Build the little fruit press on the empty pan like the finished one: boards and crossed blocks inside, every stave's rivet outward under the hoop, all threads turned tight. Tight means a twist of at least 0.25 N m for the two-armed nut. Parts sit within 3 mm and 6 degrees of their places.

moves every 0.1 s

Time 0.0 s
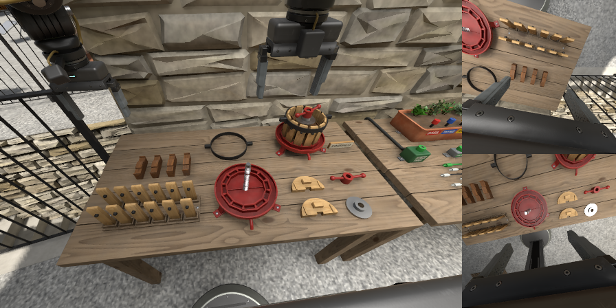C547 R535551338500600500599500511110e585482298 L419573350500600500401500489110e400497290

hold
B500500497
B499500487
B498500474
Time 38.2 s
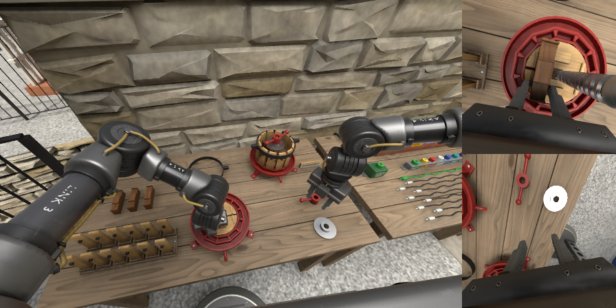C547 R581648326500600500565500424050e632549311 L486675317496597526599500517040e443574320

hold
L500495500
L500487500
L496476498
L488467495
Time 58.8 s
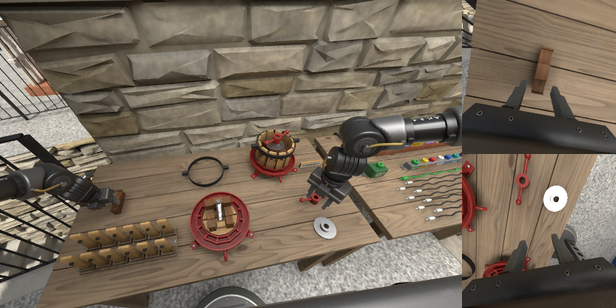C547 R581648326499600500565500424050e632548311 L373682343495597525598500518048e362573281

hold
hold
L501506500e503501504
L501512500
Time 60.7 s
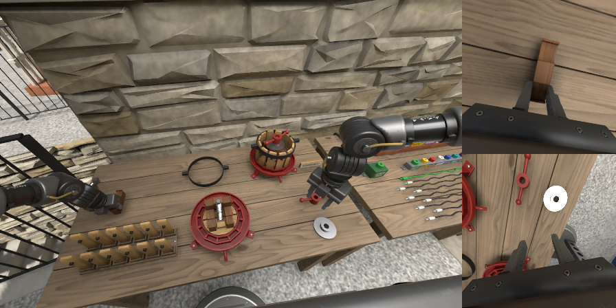C547 R581648326500600500565500424050e632548311 L374692343496597526598500517027e366580283

L501491499
L503480497500501500500
L510465490500505500500
L520455479500510500500
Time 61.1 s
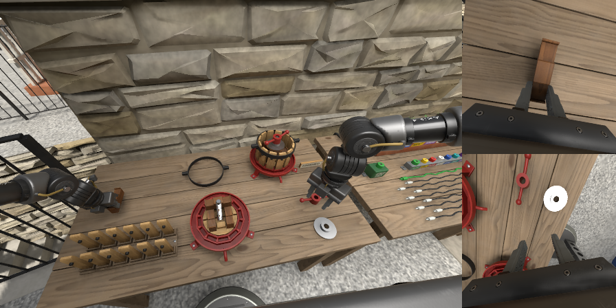C547 R581648326500600499565500424050e632548311 L376683340496597526599500513027e363575280

L530451470500514500500
L536451465500517500500e482470476
L539452465500518500500e486472479
L541453466499519499500e489473483
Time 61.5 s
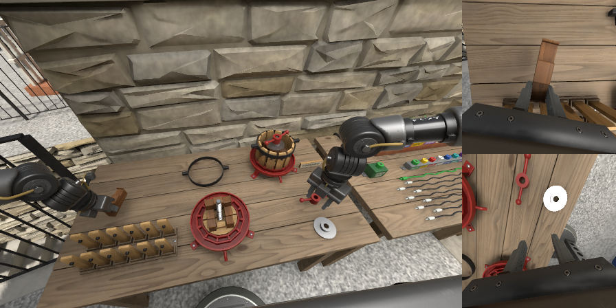C547 R581648326500600500565500424050e632549311 L390664327502596527600501491027e355563271

L546457466499520499500e494477490
L552464466499523500500
L559478467500525500500
L564492470499527500500
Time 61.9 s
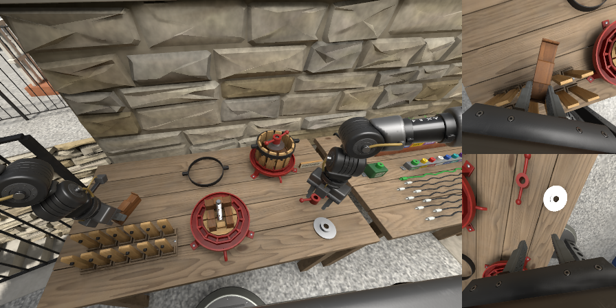C547 R581648326500600500565500424050e632549312 L411652314510596524592501460027e355556271

L568501475499528500500
L570504481499529500500e535507552
L572504487500528499500e545504557
L573502492500528499500
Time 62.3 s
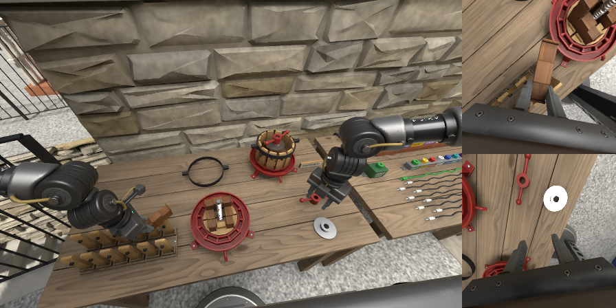C547 R581648326500600500565500424050e632548311 L439653306518597518570500428027e368558290

L573502498500528500500
L571504504500527500500
L569508510500525499500
L566511514500523499500e560511532
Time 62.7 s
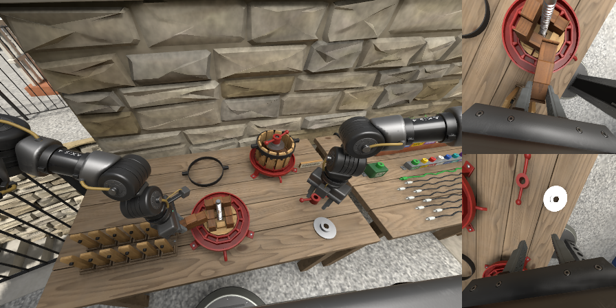C547 R581648326500600500565500424050e632548311 L467655308524597510539500408027e392561310

L557510515500520499500e553508524
L547507514500517500500e544504518
L532505510500512500500
L520503507501507499500
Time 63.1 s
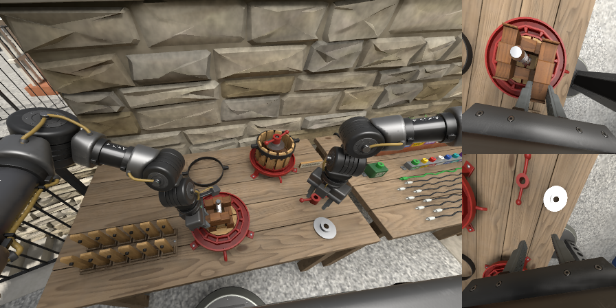C547 R581648326499600500565500424050e632548311 L484658313525597504519500402027e411564317

L508501503501503499500
L502500501
hold
hold
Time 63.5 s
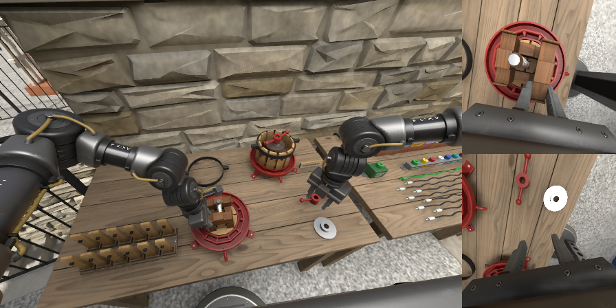C547 R581648326500600500565500424050e632548311 L486659314526597505517500401027e413564318

hold
L503502505
L505506509500499500500
L505509508
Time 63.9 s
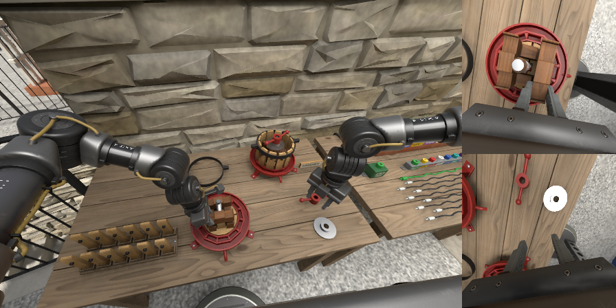C547 R581648326500600500565500424050e632548311 L487660316525597505518500402027e414565318

L502510503
L501509500
L500508499
L500508499
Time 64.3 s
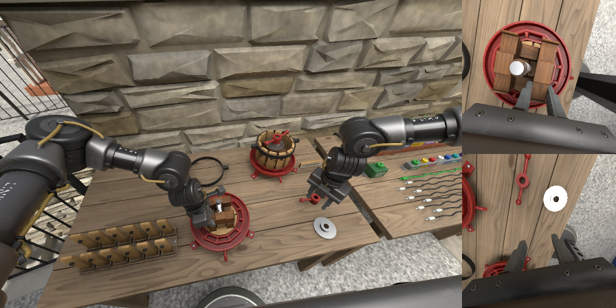C547 R581648326500600500565500424050e632548311 L487664316525597505518500402027e415568318

L500508500
hold
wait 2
L500500500500500500513
hold
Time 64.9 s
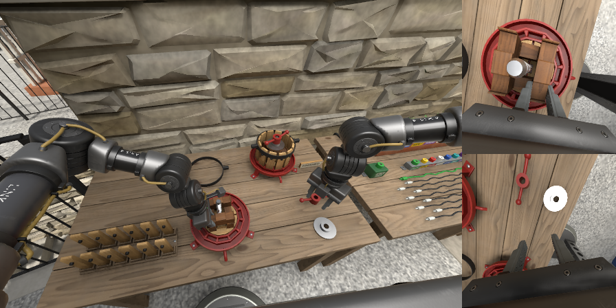C547 R581648326500600500565500424050e632548311 L487666316526597505518500402027e415570318

hold
hold
hold
hold
L499495499
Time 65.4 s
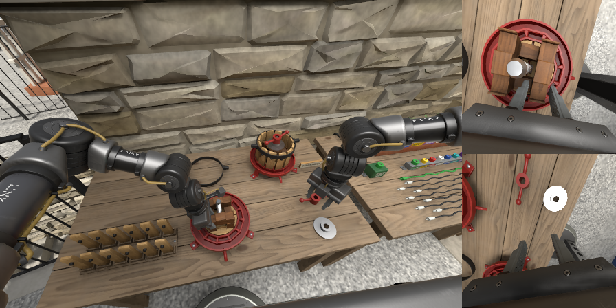C547 R581648326500600500565500424050e632548311 L487666316526597505518500402040e415570318

L499486499
L496475497
L490467493500500501500
L472472492499500504493
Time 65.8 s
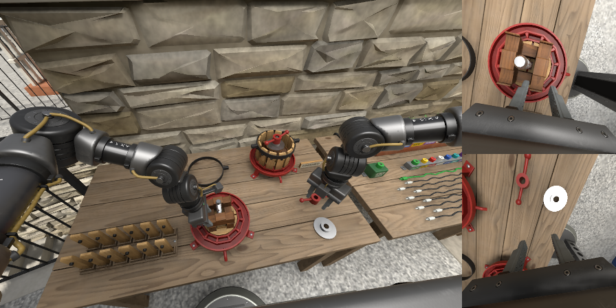C547 R581648326499600500565500424050e632548311 L484655314525597505518501402040e413563318

L449489496498500508500e471477492
L432504500497500511500e465485488
L426510502497500512500e464490485
L430510502498500512500
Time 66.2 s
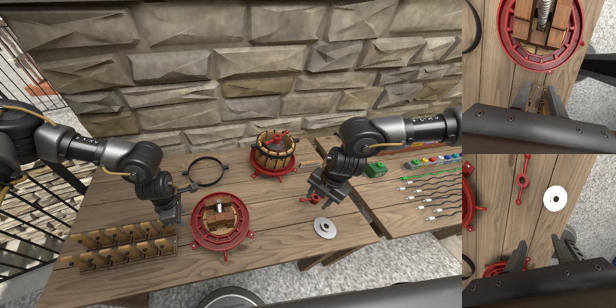C547 R581648326500600500565500424050e632548311 L459656315511599502518500402033e400557313

L441508501498500510500
L454506501498500508500
L470504501499500506500
L483502501
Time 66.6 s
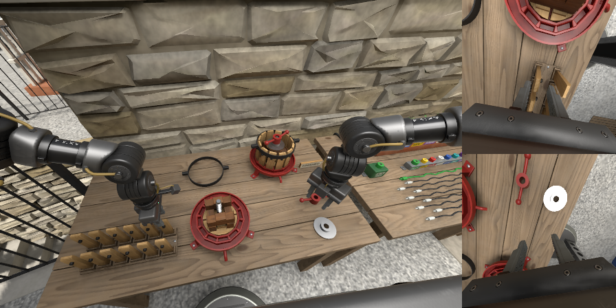C547 R581648326500600500565500424050e632548311 L443658315501600500518500402033e391556309

L493501500
hold
hold
hold
L501506500
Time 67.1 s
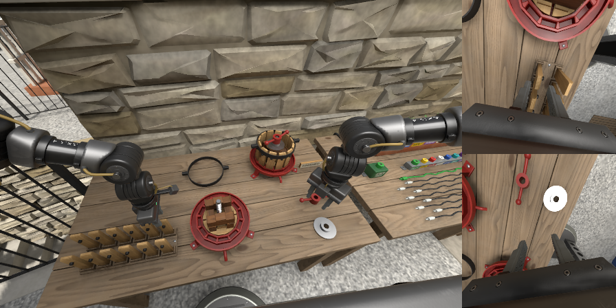C547 R581648326500600500565500424050e632548311 L441659315500600500518500402033e390556308

L500512501
L500519501500501500500
L500522501
L500519500
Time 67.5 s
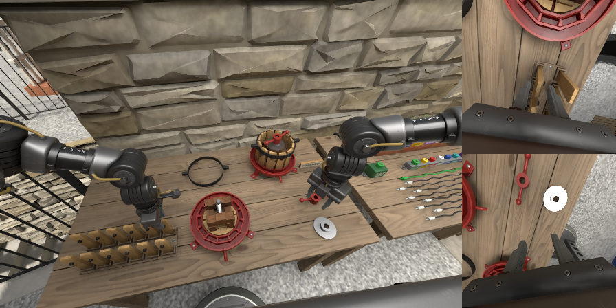C547 R581648326500600500565500424050e632548311 L441665315500600500517500401033e391561309

L500514500
hold
L500502500
hold
L500500500500500500467
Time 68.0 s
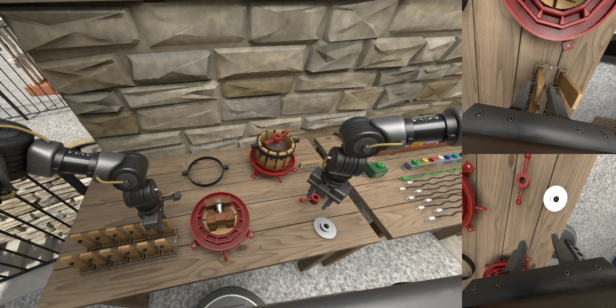C547 R581648326500600500565500424050e632548311 L441669315500600500517500401033e391564309

hold
hold
hold
hold
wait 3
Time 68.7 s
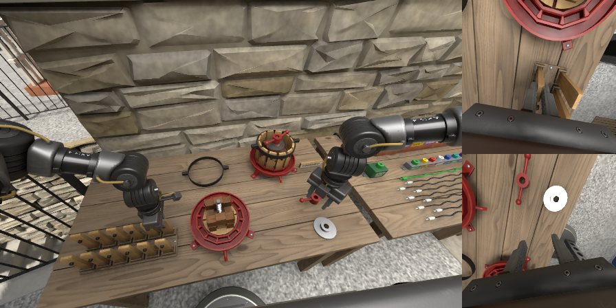C547 R581648326500600500565500424050e632548311 L441669315500600500517500401011e391564309

L500491500
L500481500e500482501
L504464501500498500500
L510452502500494500500
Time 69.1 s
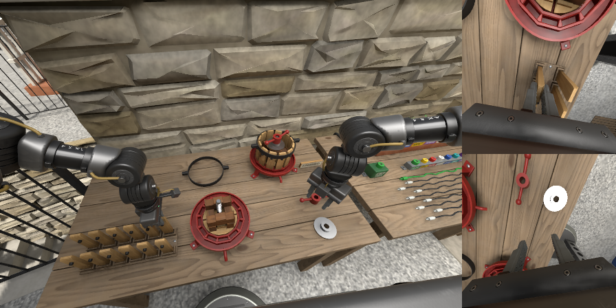C547 R581648326500600500565500424050e632548311 L441664315500600500517500401011e391557309

L525448505500485501500
L540451507499476501500
L550453510499470500500
L552455511500469500500
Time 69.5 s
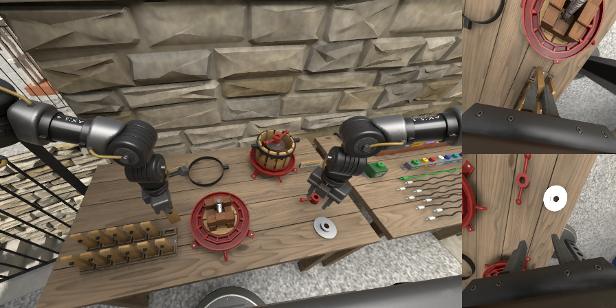C547 R581647326500600500565500424050e632548311 L455641318500600500545500411011e402543313

L551454511500469500500e544466510
L549454509500469500500e544465506
L550454510500468499500e544468503
L552458510500468500500e548464499
